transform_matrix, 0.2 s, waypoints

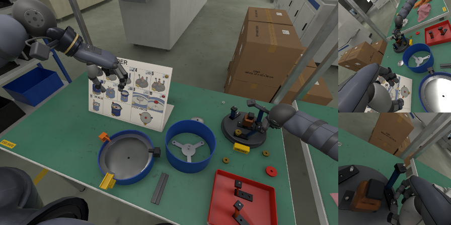R 662 -227 867, 0 0 -100, 93 -38 0, 5, tips 18 32 107, 18 59 108, 6 45 64, -10 42 57, -22 41 52. L 422 327 1132, 0 0 -100, -57 82 0, 36, tips 15 -21 124, 24 -72 125, 7 -72 125, -10 -40 66, -21 -39 60. Base. Head 20 48. Camera 124 27 1440, 63 23 -74, 34 -94 0
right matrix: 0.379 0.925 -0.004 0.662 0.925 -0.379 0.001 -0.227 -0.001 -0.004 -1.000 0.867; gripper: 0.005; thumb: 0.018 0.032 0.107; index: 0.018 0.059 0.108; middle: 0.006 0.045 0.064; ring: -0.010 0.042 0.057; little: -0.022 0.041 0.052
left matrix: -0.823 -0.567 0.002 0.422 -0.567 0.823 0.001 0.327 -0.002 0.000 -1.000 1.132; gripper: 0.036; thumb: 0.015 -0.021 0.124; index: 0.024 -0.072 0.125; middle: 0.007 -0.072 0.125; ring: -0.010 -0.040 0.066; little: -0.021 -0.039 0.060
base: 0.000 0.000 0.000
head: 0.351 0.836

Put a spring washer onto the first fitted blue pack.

right matrix: 0.379 0.925 -0.003 0.662 0.925 -0.379 0.001 -0.227 -0.001 -0.003 -1.000 0.868; gripper: 0.000; thumb: 0.018 0.034 0.106; index: 0.018 0.057 0.107; little: -0.021 0.041 0.052
left matrix: -0.820 -0.572 -0.002 0.422 -0.572 0.820 0.003 0.327 0.000 0.003 -1.000 1.133; gripper: 0.037; thumb: 0.015 -0.020 0.125; middle: 0.007 -0.072 0.126
base: 0.000 0.000 0.001
